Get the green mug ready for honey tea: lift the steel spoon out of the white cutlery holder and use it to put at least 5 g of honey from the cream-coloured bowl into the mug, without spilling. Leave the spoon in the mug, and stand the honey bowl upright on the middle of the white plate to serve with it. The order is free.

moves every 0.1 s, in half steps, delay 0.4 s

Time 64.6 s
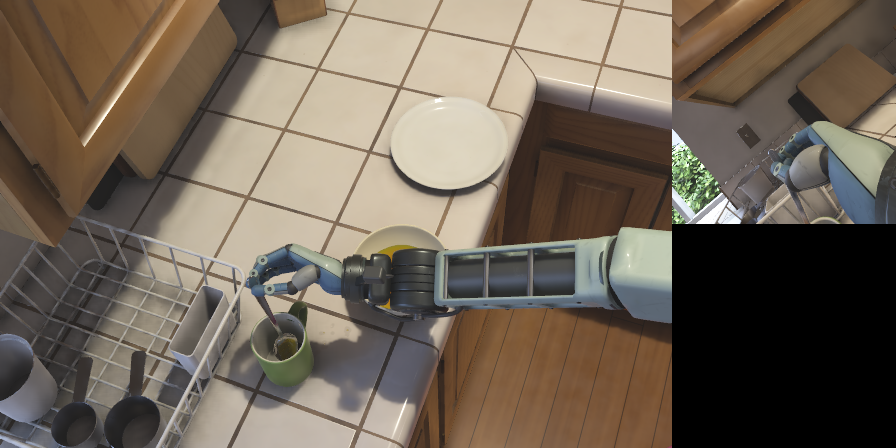C557 R446730377415505448448486584000t517540601i518550603m507547599r490562602l477563592e587688346

hold
hold
hold
hold
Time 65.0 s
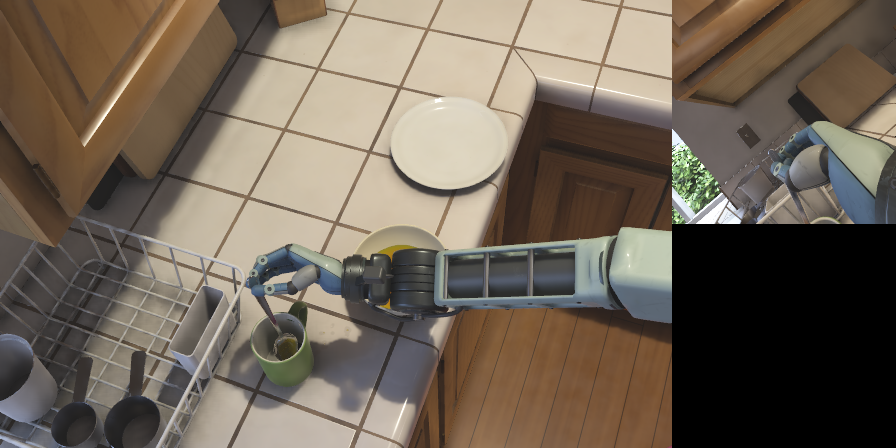C557 R446730377415505448448486584000t517540601i518550603m507547599r490562602l477563592e587688346

hold
hold
hold
hold
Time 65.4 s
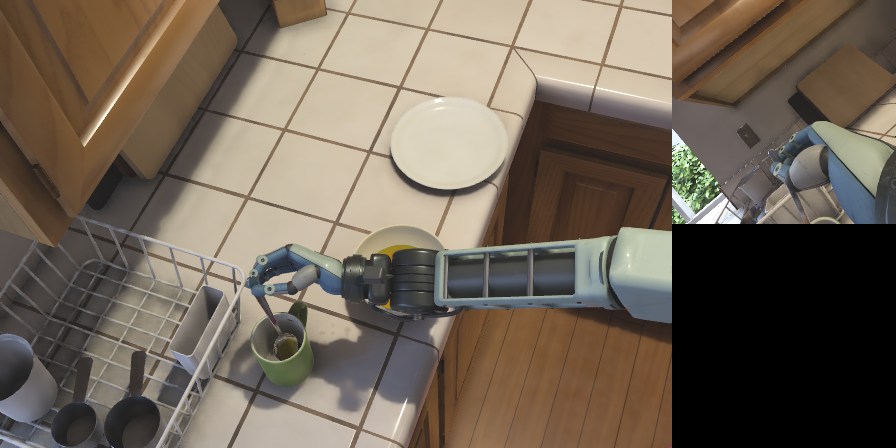C557 R446730377415505448448486584000t517540601i518550603m507547599r490562602l477563592e587688346

hold
hold
hold
hold
